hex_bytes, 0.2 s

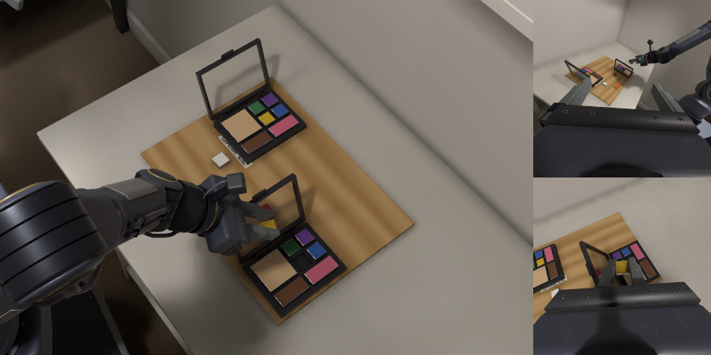R 26 963 491, 72 67 19, 25 0 -97, 25. L -344 789 829, 82 26 -51, -44 -27 -85, 110. Base. Camera 1110, 2 86 51, 100 -3 0

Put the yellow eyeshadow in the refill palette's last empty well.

7508E392B9557FC6CBCEE801802804800800800000800800800
